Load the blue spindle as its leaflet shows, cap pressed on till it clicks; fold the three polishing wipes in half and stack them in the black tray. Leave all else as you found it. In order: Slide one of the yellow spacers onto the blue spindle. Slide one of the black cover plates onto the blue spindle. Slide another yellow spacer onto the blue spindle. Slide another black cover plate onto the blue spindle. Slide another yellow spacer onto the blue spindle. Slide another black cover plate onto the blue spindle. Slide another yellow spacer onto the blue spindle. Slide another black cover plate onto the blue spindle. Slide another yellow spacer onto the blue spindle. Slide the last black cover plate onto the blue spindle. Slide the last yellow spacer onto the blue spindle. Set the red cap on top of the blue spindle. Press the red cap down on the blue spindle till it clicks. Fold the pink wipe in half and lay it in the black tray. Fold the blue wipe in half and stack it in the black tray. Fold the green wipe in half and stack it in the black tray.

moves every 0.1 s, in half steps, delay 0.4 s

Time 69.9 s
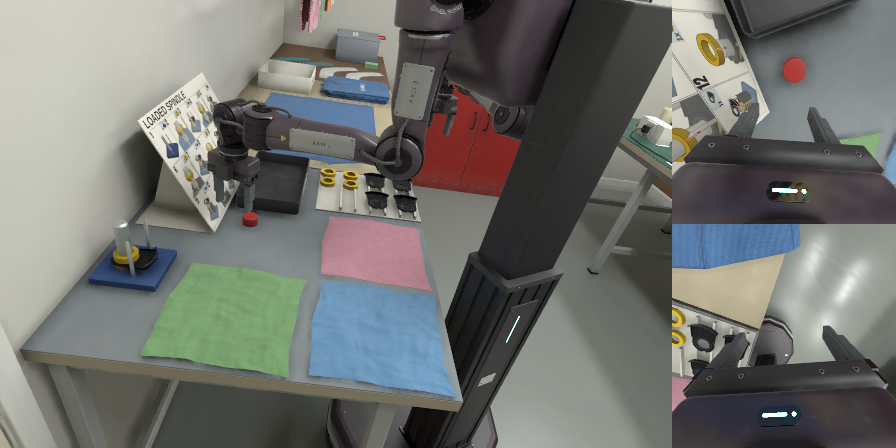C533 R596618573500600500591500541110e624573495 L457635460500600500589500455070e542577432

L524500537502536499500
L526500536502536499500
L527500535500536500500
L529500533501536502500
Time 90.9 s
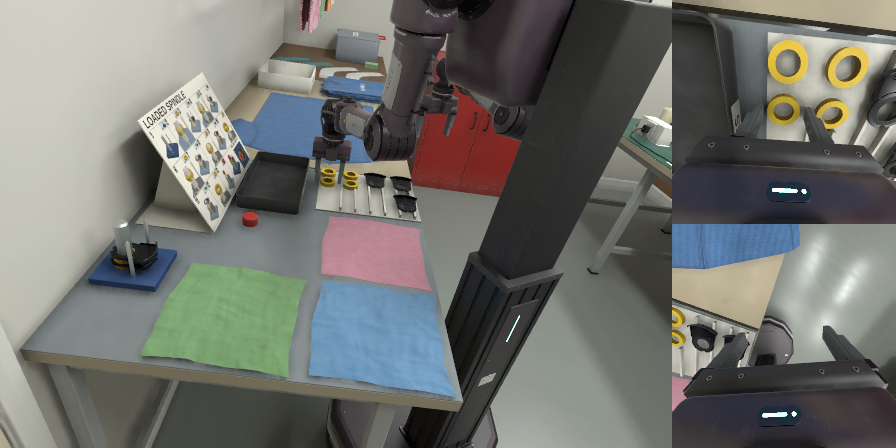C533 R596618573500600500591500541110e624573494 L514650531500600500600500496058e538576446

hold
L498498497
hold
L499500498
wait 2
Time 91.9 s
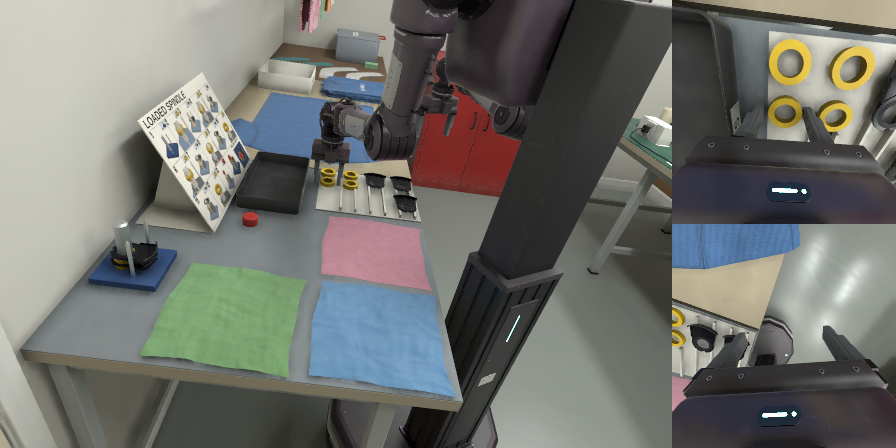C533 R596618573500600500591500541110e624573494 L513651531500600500600500496058e538576446

hold
L500498497500500500460
L499498498500500500490
L500498500500500500490
L502500499500500500490
hold
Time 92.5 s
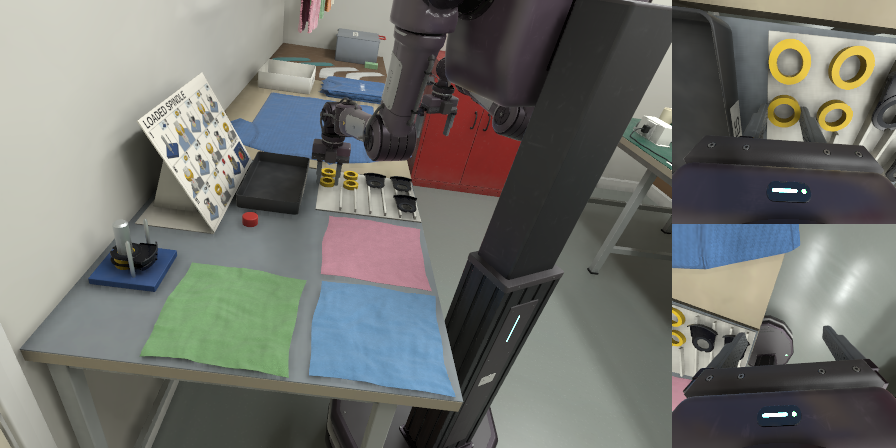C533 R596618573500600500591500541110e624573494 L513650531500600500600500496044e538576445

hold
hold
hold
L500484497
L499468496
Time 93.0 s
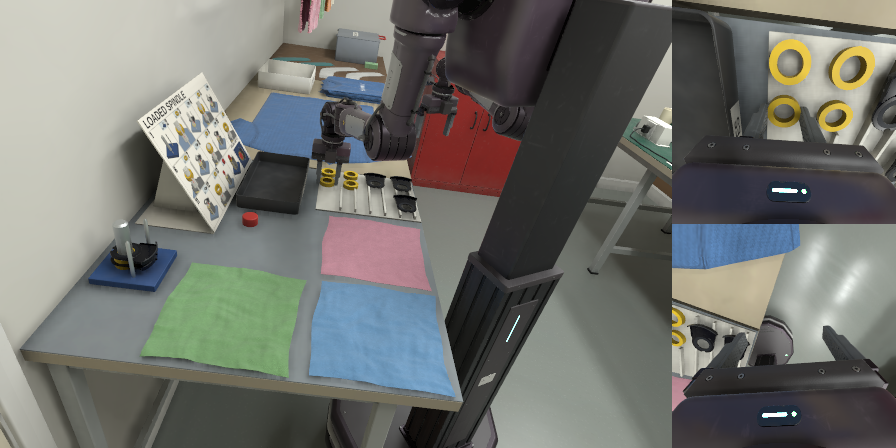C533 R596618573500600500591500541110e624573494 L513650531500600500600500496044e538576446

L493454493500498500500
L484450482500494500500
L462462461500484500500
L442478443500476500500
L431488432500472500500
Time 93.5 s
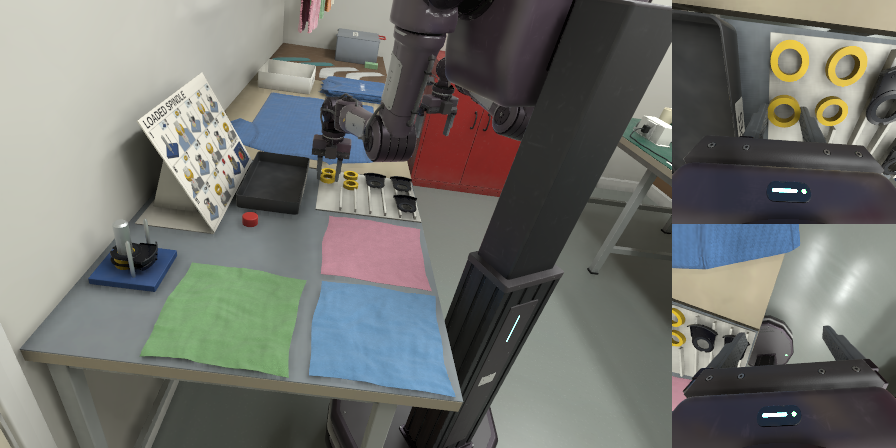C533 R596618573500600500591500541110e624573494 L513646531500600500600500496044e538576445

L426490428500472500500
L426492425500470500500
L429492425498470501500
L431492424498470501500
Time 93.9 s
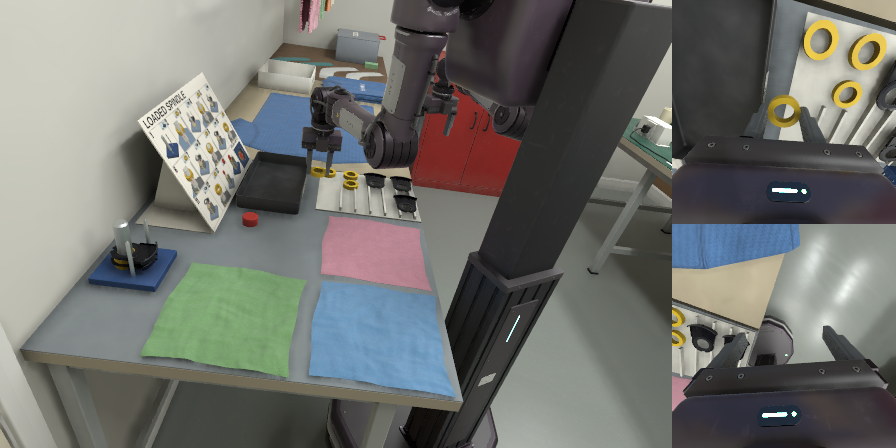C533 R596618573500600500591500541110e624573494 L503639521500600500600500510044e538577439

L434492422500472500500
L437492420500472500500
L437492417498470501500
L441492415498470501500
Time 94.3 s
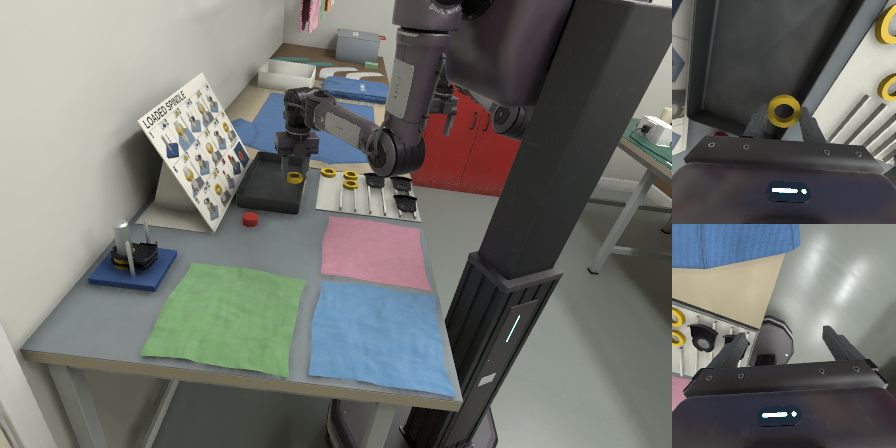C533 R596618573500600500591500541110e624573494 L487637505500600500595500532044e540577432

L445494414500472500500
L448494411500472500500
L450494410500472500500
L452494409498470501500
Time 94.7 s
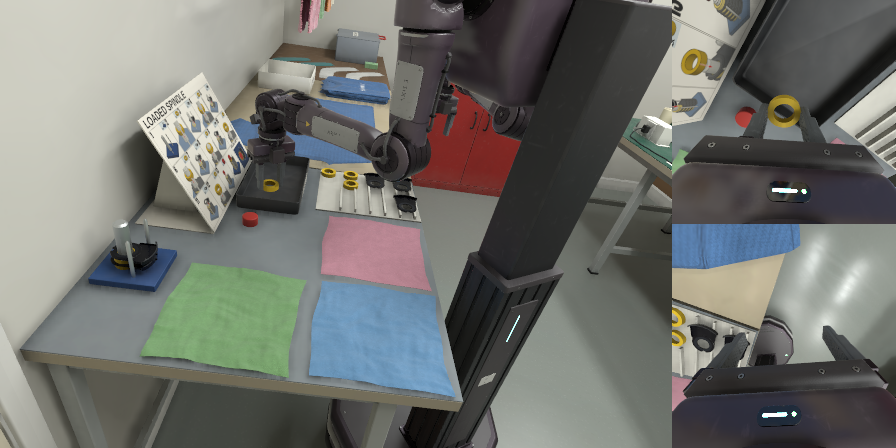C533 R596618573500600500591500541110e624573494 L472636487500600500585500553044e542577429

L452492409498472501500
L450490410498472501500
L448488411500472500500
L448486411500472500500
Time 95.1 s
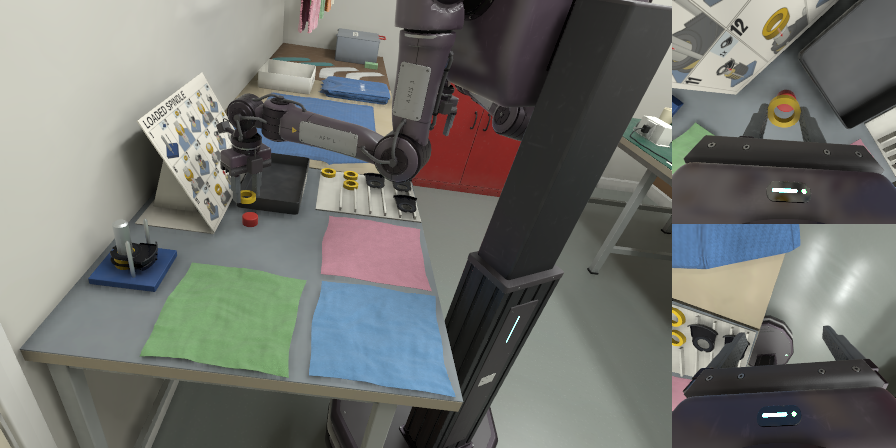C533 R596618573500600500591500541110e624573494 L460635467501600501571499570044e543577430

L448482414498472501500
L445478417498472501500
L441474419500472500500
L440470420500474500500
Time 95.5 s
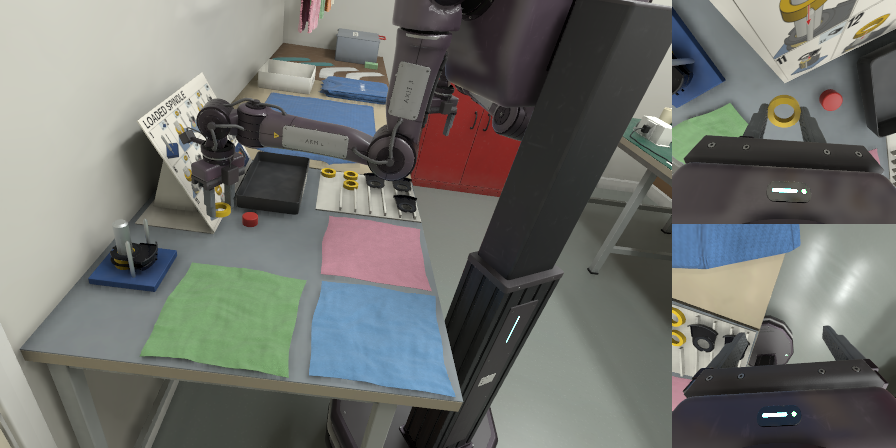C533 R596618573500600500591500541110e624573494 L449633447501600501554499584044e538577431

L439468426498474501500
L436470435498474501500
L433472452500474500500
L433476469500476500500
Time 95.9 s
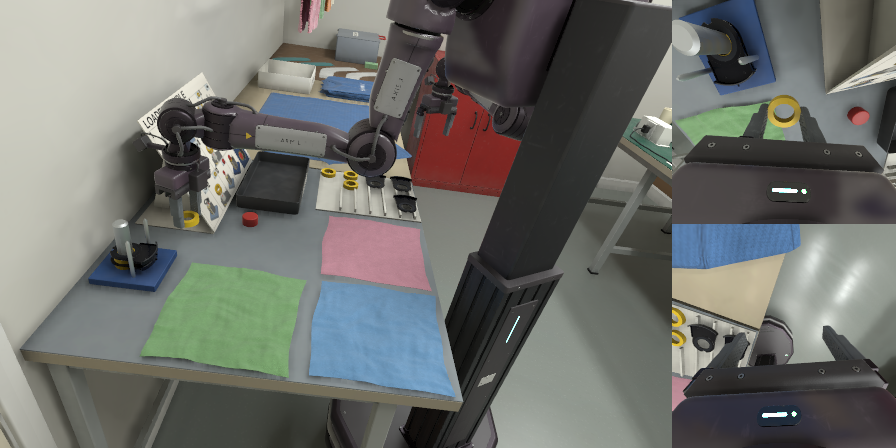C533 R596618573500600500591500541110e624573494 L436628429501600501535499594044e527576431

L438482486498480501500
L452486495500486503500
L467488499500490503500
L484492499
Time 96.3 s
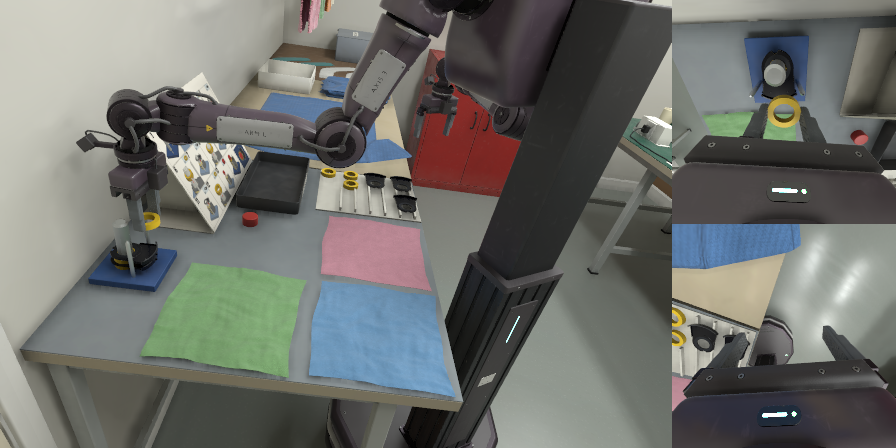C533 R596618573500600500591500541110e624573495 L420622416501600501515499599044e511572428

hold
hold
hold
hold
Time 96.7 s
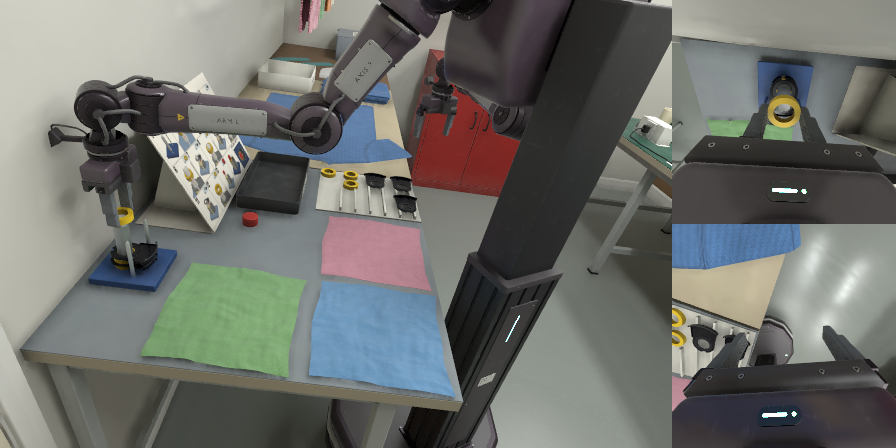C533 R596618573500600500591500541110e624573495 L410620415500600500505500600044e500566427

hold
L506498501
hold
L504498499
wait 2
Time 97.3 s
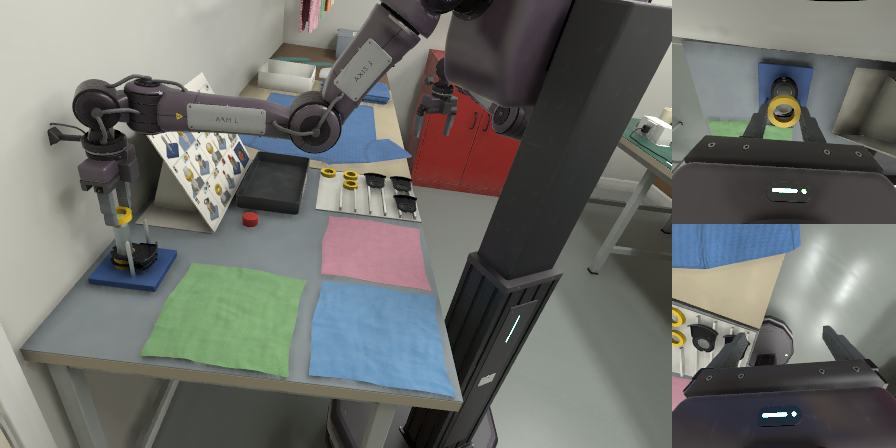C533 R596618573500600500591500541110e624573495 L410620415500600500505500600044e499566427

L502506499
L502514499
L502518499
L503518500
L503518500
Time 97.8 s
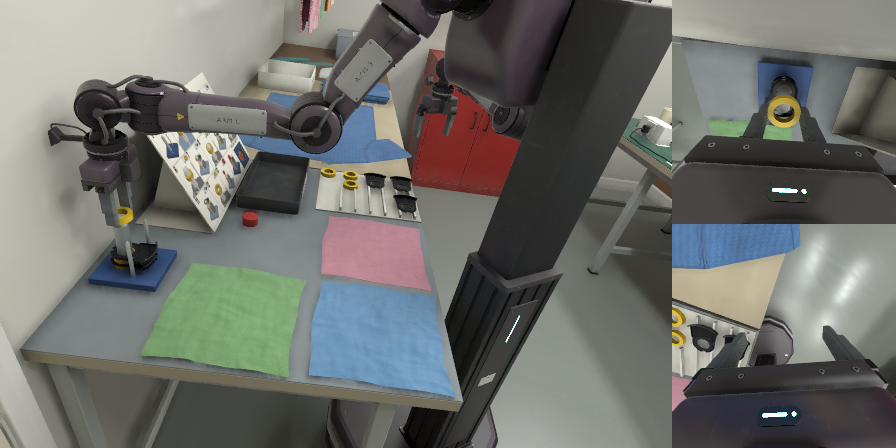C533 R596618573500600500591500541110e624573495 L411620415500600500505500600044e500566427

L503522498e490494510
L503530498
L503536500
L503540500
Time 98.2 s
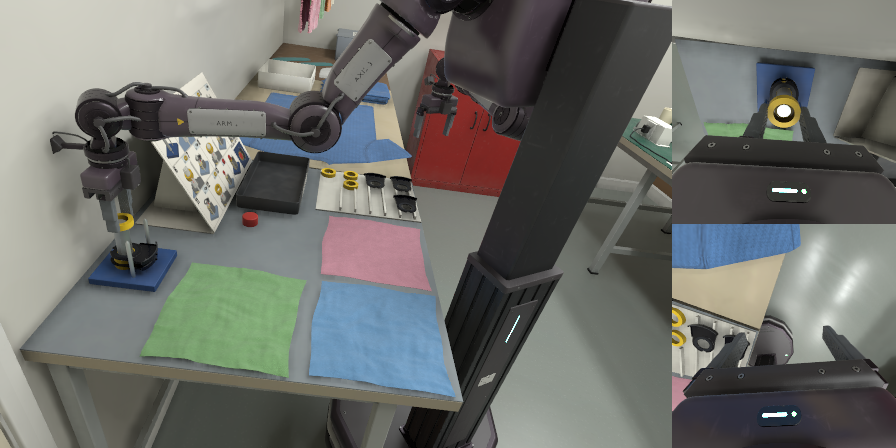C533 R596618573500600500591500541110e624573495 L410624415500600500505500600044e500566428

L502538499
L502534499
L502528499
L504514499
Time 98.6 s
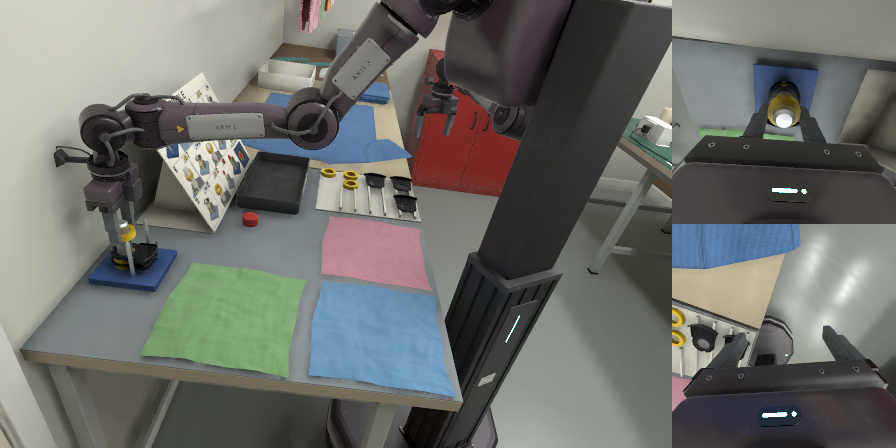C533 R596618573500600500591500541110e624573495 L410631415500600500505500600044e498565430

hold
hold
L502498499
hold
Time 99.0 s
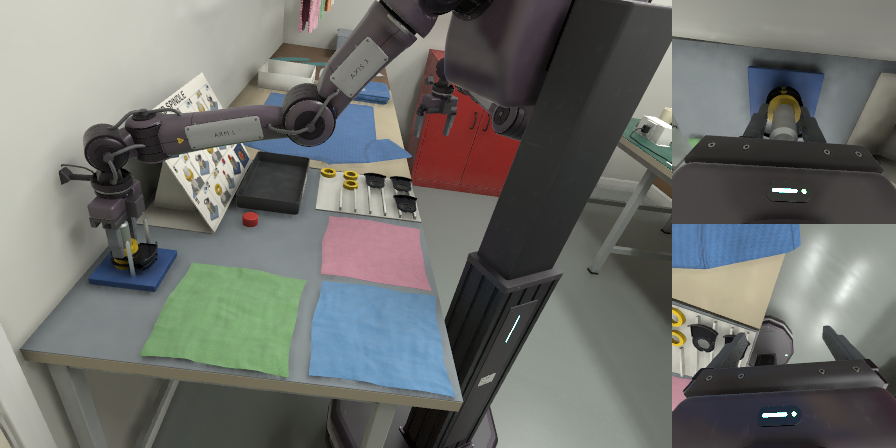C533 R596618573500600500591500541110e624573494 L410639415500600500505500600044e496564431

hold
L503498500500500500514
hold
hold
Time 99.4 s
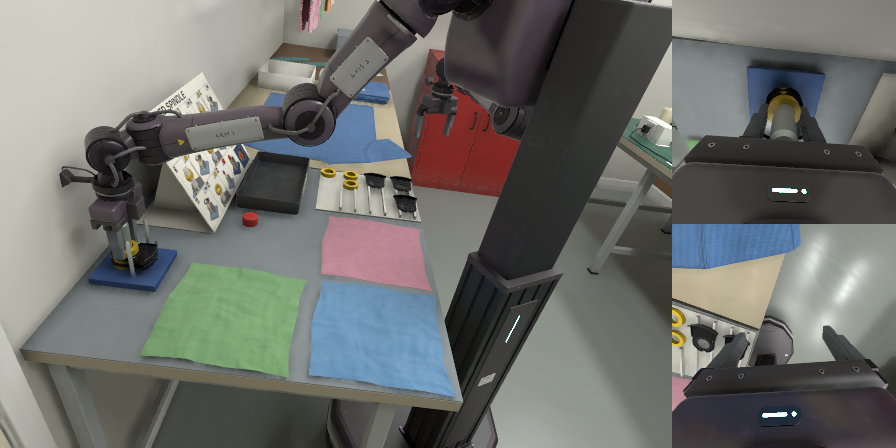C533 R596618573500600500591500541110e624573494 L410640415500600500505500600044e496564431

hold
hold
hold
hold
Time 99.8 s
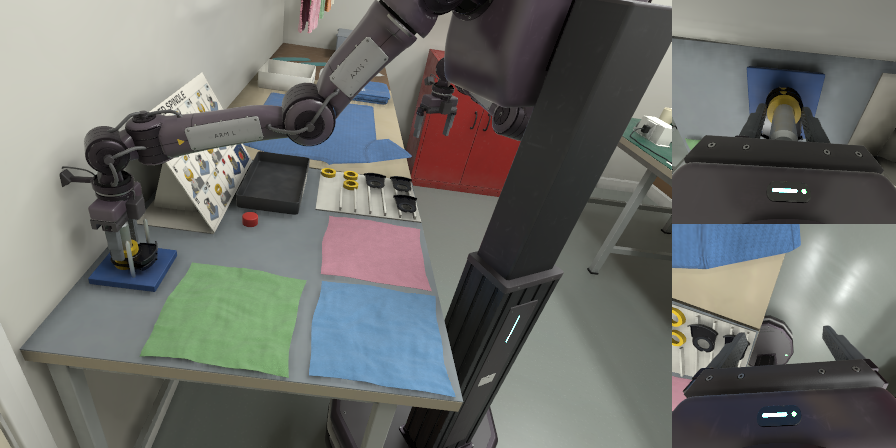C533 R596618573500600500591500541110e624573495 L410640415500600500505500600057e496564431

L503482498
L503466498
L503448498
L506438498
L523442501500508500500
L542456504502516499500
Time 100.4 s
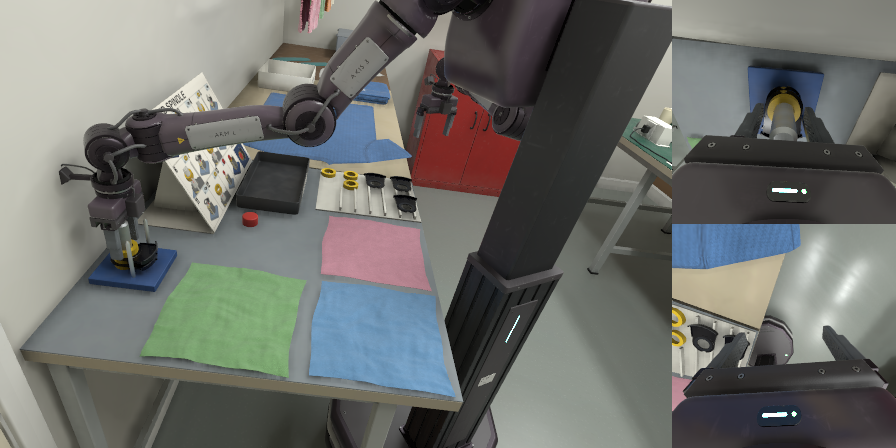C533 R596618573500600500591500541110e624573495 L410637415500600500505500600058e497564431

L557476508502526499500
L564494510500534500500
L556506516500536500500
L544508520500536500500
